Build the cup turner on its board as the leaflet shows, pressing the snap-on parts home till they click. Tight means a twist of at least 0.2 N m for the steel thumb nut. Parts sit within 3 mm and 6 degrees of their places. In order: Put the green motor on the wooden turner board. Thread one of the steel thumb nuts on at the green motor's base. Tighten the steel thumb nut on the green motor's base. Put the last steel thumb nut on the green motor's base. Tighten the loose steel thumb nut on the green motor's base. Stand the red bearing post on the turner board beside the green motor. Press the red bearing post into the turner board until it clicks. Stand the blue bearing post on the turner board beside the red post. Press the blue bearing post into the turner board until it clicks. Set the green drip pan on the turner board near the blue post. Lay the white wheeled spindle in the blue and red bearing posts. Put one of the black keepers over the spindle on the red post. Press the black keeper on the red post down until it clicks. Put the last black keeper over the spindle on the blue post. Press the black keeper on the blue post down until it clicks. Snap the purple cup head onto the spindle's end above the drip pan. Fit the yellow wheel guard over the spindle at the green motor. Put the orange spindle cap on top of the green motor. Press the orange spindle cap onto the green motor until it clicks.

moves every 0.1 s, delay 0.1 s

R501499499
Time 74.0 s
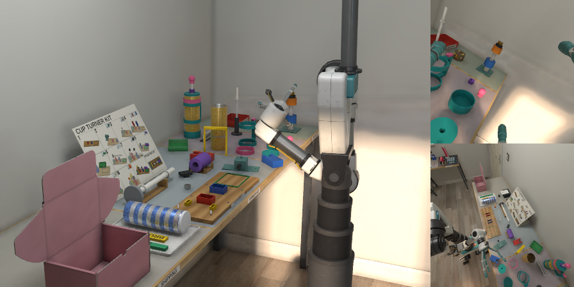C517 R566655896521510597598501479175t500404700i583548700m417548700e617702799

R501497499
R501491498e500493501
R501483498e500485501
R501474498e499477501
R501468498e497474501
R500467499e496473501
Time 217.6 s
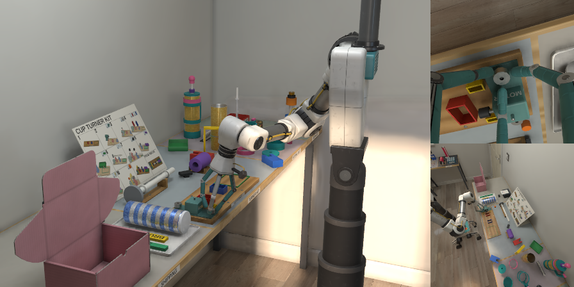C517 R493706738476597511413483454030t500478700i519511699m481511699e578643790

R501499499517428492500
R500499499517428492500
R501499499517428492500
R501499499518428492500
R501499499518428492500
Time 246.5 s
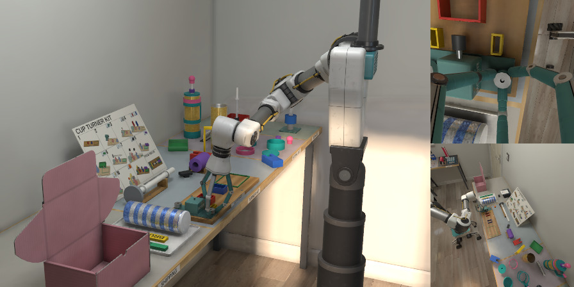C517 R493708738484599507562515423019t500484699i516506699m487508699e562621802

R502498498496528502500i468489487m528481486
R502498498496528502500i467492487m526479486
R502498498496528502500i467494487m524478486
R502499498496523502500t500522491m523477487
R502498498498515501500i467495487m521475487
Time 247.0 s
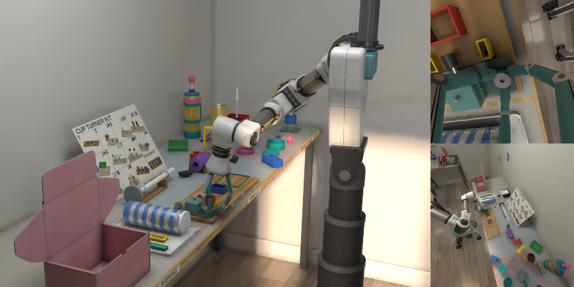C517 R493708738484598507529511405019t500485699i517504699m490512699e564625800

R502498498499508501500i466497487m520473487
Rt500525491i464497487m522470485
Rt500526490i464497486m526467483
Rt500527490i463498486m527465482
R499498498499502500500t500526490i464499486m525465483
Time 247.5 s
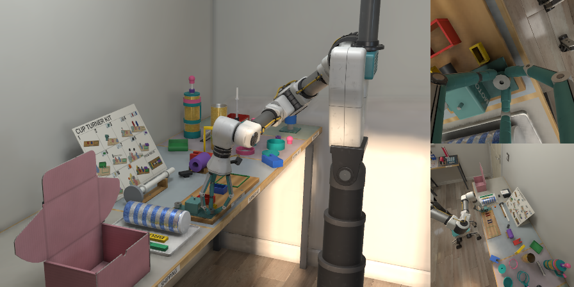C517 R493708738484598507516510402018t500485698i514502698m489513699e565626800

R499498498499507501500i464500486m524464483
R499498498498513501500t501525490i464501487m523464483
R499498498497518502500i464503487m522463483
R499498498497520502500e504504499
R499497498497521502500t501525491i465505488m521461483
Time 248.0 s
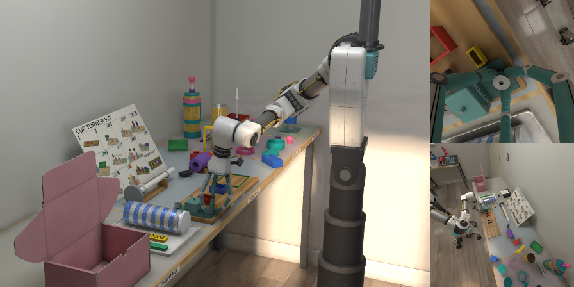C517 R493708738484599507503507400018t500485698i514502697m489513699e566628799

R498497498497520502500t501525491i466507489
R498498498498515501500
Rt501524491i467507489m519461484
R496497499499505501500t501523491i471508490m519462484
Rt501522492i473509491m518463485
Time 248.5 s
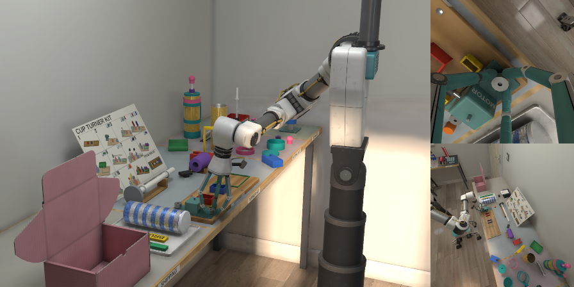C517 R494708738485599507483504401016t500485698i511500697m489514699e567629798

Rt501521492i474509492m517464486
Ri475509492m517465486
Rt500511497i490500497m512485494
Rt500501500i499500500m500500501
Rt500499500i500501500m499500500
Rt500499500i500502500m497500500
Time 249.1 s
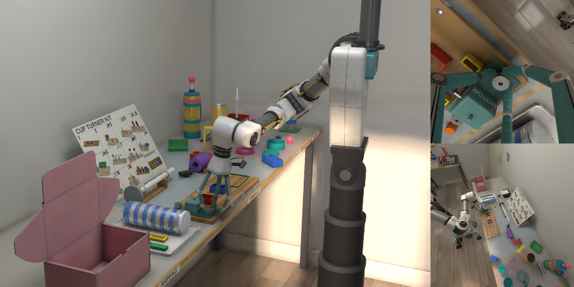C517 R494708738485599507482504402020t500484699i514499698m490516699e567629798

Rt500499500i500503500m496500500
Rt500498500m496500500
Rt500495500i503509500m495499500
Rt500494500i504511501m495497500
Rt500497500i504512501m496496500
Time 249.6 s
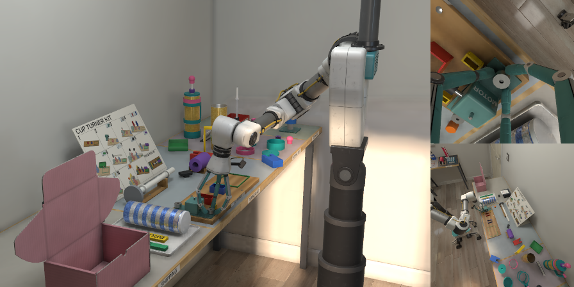C517 R493707738484599507482504402028t500479699i518505698m484516699e567629798

Ri502505501
Ri500501501m499498500
Rm499499500
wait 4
R501497499
R501494499
R501491499
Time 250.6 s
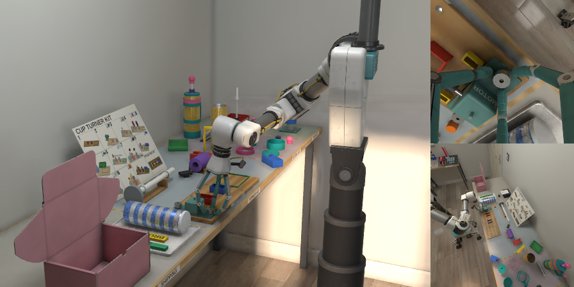C517 R493707738484599507481504402033t500477699i520512700m480511699e567629799

R500489499
R500490499
hold
hold
hold
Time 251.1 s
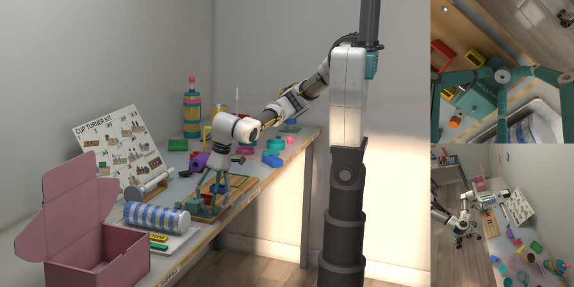C517 R493704738484599507481504402033t500477699i520512700m480511699e567628799

hold
R501500499502492500500t500501500
R501501499504481499500
R501503499506463498500
R501505499509450497500
R501506499509447497500
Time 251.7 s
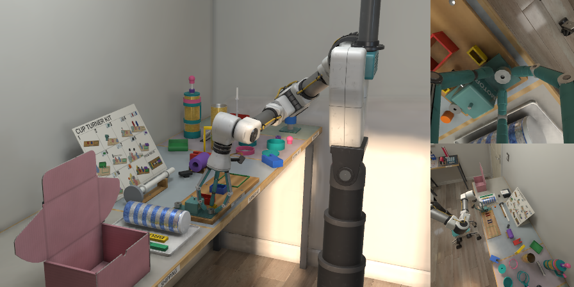C517 R493705738484598507499507400032t500478699i520512700m480511699e566627800

R501506499508452497500
R500504499505468498500
hold
R500500499501493499500
hold
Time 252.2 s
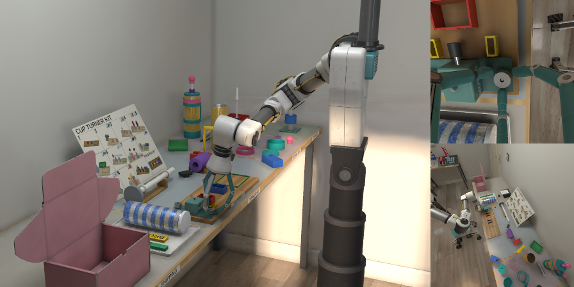C517 R493707738483598507554515417032t500478699i520512700m480511699e563622802

hold
hold
hold
R500500499498503497500t500504500i496497500m504498500
R499501499497504494500
R499500499497504494500t500504500i496497500m504498500
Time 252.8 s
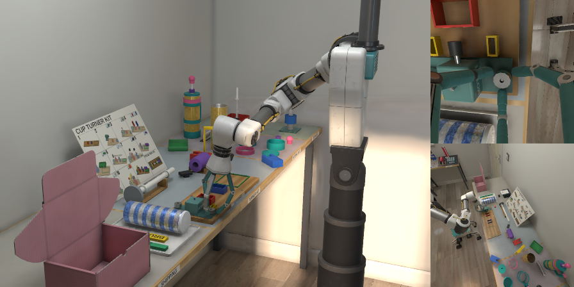C517 R493707738484599507555514418031t500479699i519511700m481511699e563621802

Rt500504500i496498500m504497500
Rt500500501
Rt500513495i482490493m517490493
Rt500527489i466481483m534481483
Rt500532486i462478479m539478479
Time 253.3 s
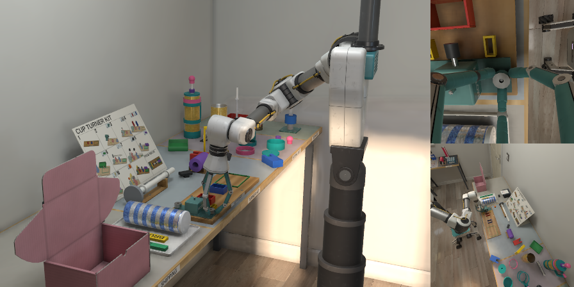C517 R493708738490599504553509416021t500482700i514508700m485508700e561621801

Rt500528488i465479481m536479481
Rm535480481
R501499498500503500500t500527489i466480482
R501499498499509500500i465479481m536480481
R501499498499514501500t500528488i464478480m537479480
R501499499499517501500
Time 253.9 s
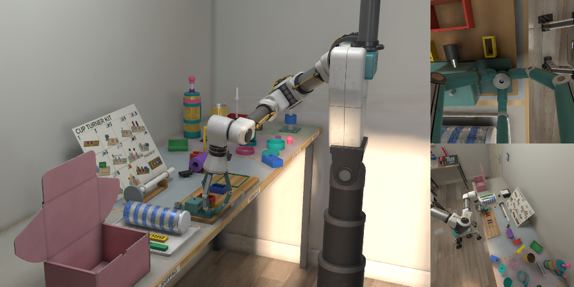C517 R493708738490599504550509414019t500484698i514507699m486508699e561621801

R501499499499518501500
R501499499498519501500t500529487i461481479m535476480
R501499499499516501500t500530487i459482478m535474479
Rt500531487i457483478
Rt500532486i454483476m535470478
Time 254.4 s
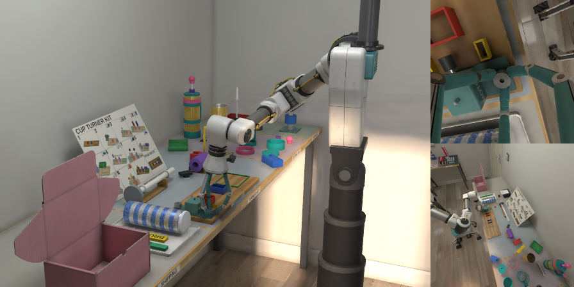C517 R493708738490599504528507404019t500484698i516504699m490511698e562624800

Rt500533486i453483475m534469478
Rt500532486i453484476
Ri453485476m533468478
R502498499500501500500
R502498499499505500500i452486476m532467478
R502499499499510501500e502499502
R502499499499514501500i452487476m532466478
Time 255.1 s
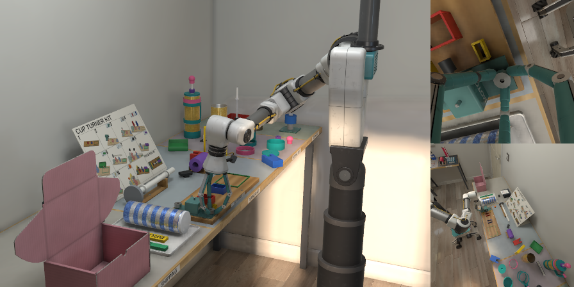C517 R492708738490599504524507403019t500484698i516504699m490511698e563624800

R502498499499515501500
R500498499499511501500t501532486i453489477m533463476
Rt501532486i454491477m533462476
Ri454492478m532461476
Rt501532487i454493478m531460476
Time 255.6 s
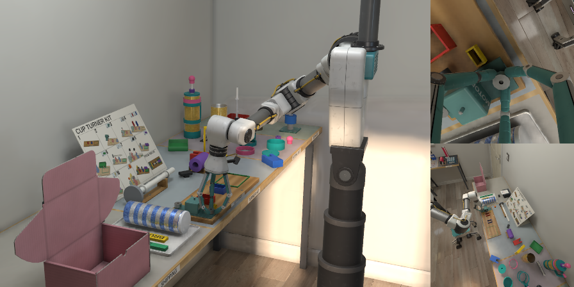C517 R493708738490599504508505400018t500484698i514502698m489512699e563625800

hold
Rt501531487i453494478m530459476
Rt501535484i449492474m535456471
Rt501536483i448492473m536455470
R499498499500503500500t501537483m536454470
R499498499500505500500t501537483i448493473
R499498498500508500500t501536483i448494473m535453469
R499498498500509501500
R499498499500509501500t501536483i447496474m534451469
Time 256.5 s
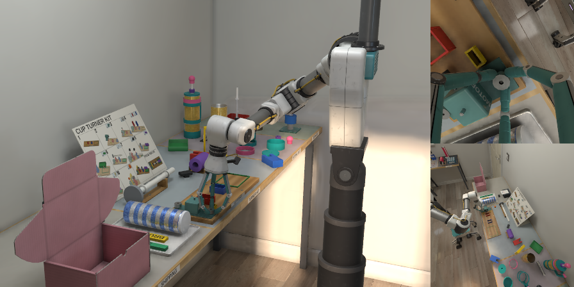C517 R493708738491599504504505400017t500485697i513503698m489512699e563625800

hold
Rt501536483i447498474m533450469
Rt501536484
Rt501536484i446499474
Rt501535484
R499498498500500500500t501527489i457495480m530461477
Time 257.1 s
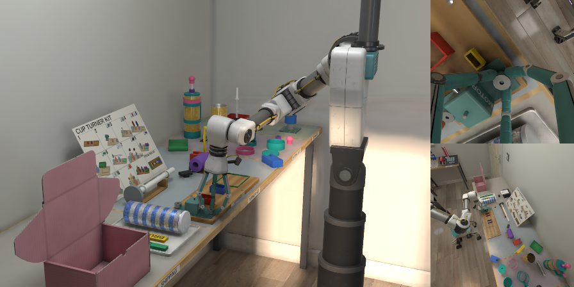C517 R493708738490599505497504400017t500485697i514502698m490514698e564626799

R499498498500497500500t500509497i486498496m511488495
R499498498501494500500t500499500i501500500m500501500
R500498498501491500500t500499500i501501500m499501500
R500499498501489500500t500499500i500502500m497500500
Rt500499500i499502500m498500500
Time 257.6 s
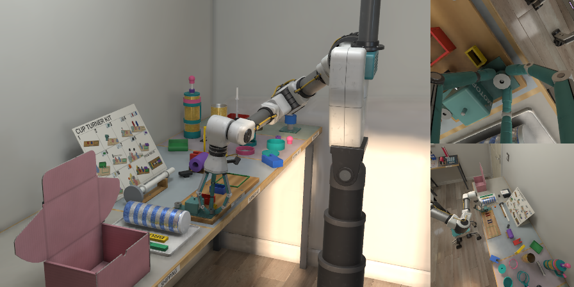C517 R493708738490599504505505400023t500482698i517502699m489515699e563626799

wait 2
Rt500501499i499501499
Ri498501499
hold
R501498499i498501500
hold
Rt500501500
R500496499i498501499
R500491499
